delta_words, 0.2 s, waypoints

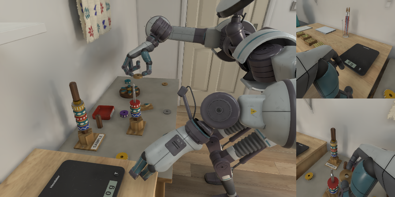R -58 339 792, 0 90 -44, -100 1 2, 22, tips 24 28 134, 25 85 136, 9 56 79. L -12 422 352, -35 87 35, 69 -1 72, 36, tips 23 -19 141, 23 -97 143, 8 -54 93. Camera 605, -1 50 86, 100 2 0

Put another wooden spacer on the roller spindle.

R left 15 up 3 near 58 ccw 2 close 15t500507497i501491496m500500500 L right 0 tipaway 0 open 1t499500500i500499501m500499500
